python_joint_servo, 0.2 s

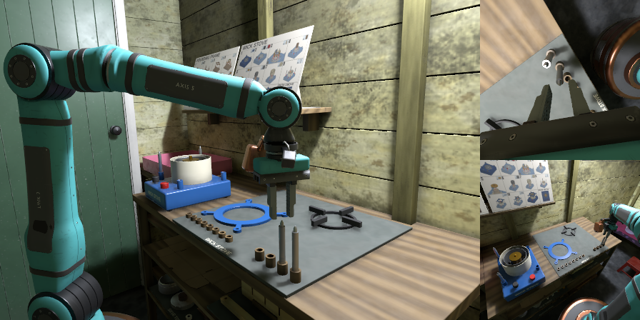R joints 45 -2 106 0 75 -116, 463 -408 154, 0 0 -100, -94 34 0, 29. Camera 25 -885 391, 56 81 -18, 82 -58 -4
arm.servo_j([0.794, -0.027, 1.856, 0.003, 1.314, -2.017])
arm.gripper.move(0.029)

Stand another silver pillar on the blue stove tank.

arm.servo_j([0.793, -0.023, 1.871, 0.003, 1.296, -2.017])
